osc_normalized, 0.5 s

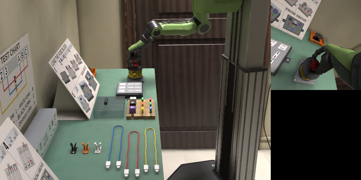R 363 -306 893, 0 0 -100, 88 -47 0, 7, tips -3 31 125, 32 61 125, 6 45 69, -10 42 62. Base. Camera 768 1626 1527, -19 -91 -37, -98 21 -2

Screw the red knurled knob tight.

[-0.002, -0.001, -0.003, 0.000, 0.000, 0.000, 1.00, 0.052, -0.022, -0.006, -0.033, 0.022, 0.000, 0.000, 0.000, 0.000, 0.000, 0.000, 0.000, 0.000, 0.000, 0.000]
